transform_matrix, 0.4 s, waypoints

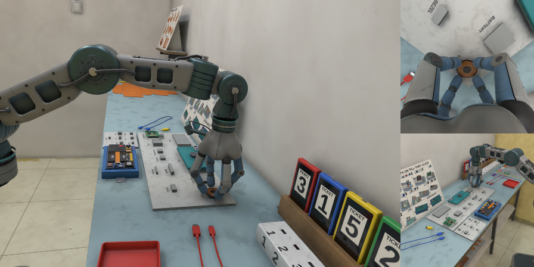R 625 -364 33, 0 0 -100, 93 -36 0, 39, tips 0 -29 157, 29 0 157, 0 29 157, -29 0 157. Camera 178 -834 389, 60 74 -31, 80 -60 11
matrix: 0.356 0.935 -0.002 0.625 0.935 -0.356 0.003 -0.364 0.002 -0.003 -1.000 0.033; gripper: 0.039; thumb: 0.000 -0.029 0.157; index: 0.029 0.000 0.157; middle: 0.000 0.029 0.157; ring: -0.029 0.000 0.157

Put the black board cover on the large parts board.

matrix: 0.356 0.934 -0.002 0.622 0.934 -0.356 0.003 -0.356 0.002 -0.003 -1.000 0.061; gripper: 0.042; thumb: 0.000 -0.032 0.157; index: 0.032 0.000 0.157; middle: 0.000 0.032 0.157; ring: -0.032 0.000 0.157
